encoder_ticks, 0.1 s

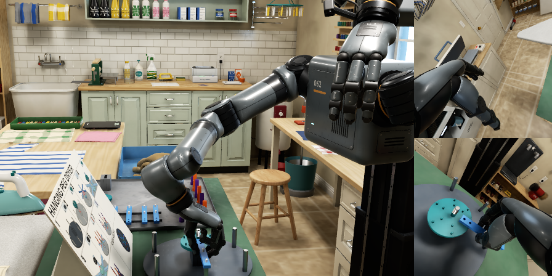R joints 65 12 -64 65 98 -100 -107, 484 51 77, 1 -2 -100, -99 16 -2, 11, tips 17 32 123, 25 59 124, 6 59 124, -14 42 56. L joints 69 147 -37 144 108 -79 71, 361 397 480, -1 0 -100, -73 -69 0, 96, tips 17 13 122, 29 -106 123, 6 -107 125, -18 -107 121. Torso joints 801. Base. Camera 808 1005 605, -31 -92 -24, -95 32 2
2792,2190,1316,2785,3159,915,825,11,17,32,123,25,59,124,6,59,124,-14,42,56,2835,3717,1622,3685,3281,1148,2859,96,17,13,122,29,-106,123,6,-107,125,-18,-107,121,801,0,0,2048

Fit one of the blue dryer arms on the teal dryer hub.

2793,2191,1318,2789,3161,912,828,0,19,51,117,24,49,121,6,52,120,-13,42,56,2835,3717,1622,3685,3281,1149,2859,96,17,13,122,29,-106,123,6,-107,125,-18,-107,121,801,0,0,2048
